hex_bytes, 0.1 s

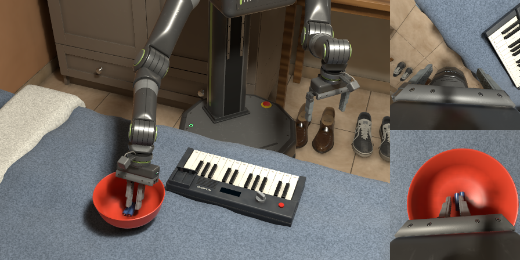R -175 1133 1081, -15 91 -40, -94 0 35, 18. L 389 997 1327, 0 100 0, -92 0 -40, 110. Camera 1749, 0 63 78, 100 0 0

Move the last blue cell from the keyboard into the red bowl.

830802721800800800D59800800800800800800000
